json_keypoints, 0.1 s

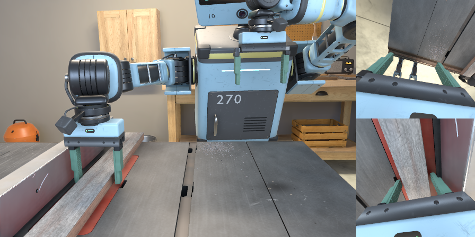R 647 -411 988, 0 -1 -100, -7 -100 1, 75. L 432 -21 1161, 0 0 -100, 0 -100 0, 110. Camera 1226 -232 1237, -98 -1 -22, -1 100 -3
{"right": {"points": [646.9, -409.5, 1108.0, 650.1, -363.8, 987.4, 643.1, -458.3, 988.7]}, "left": {"points": [431.8, -20.6, 1281.4, 431.8, -85.7, 1161.4, 431.7, 44.3, 1161.4]}}

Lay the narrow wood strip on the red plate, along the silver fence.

{"right": {"points": [646.9, -409.2, 1111.0, 650.1, -363.8, 990.3, 643.1, -458.3, 991.8]}, "left": {"points": [431.9, -20.6, 1281.5, 432.0, -85.6, 1161.5, 431.9, 44.4, 1161.5]}}
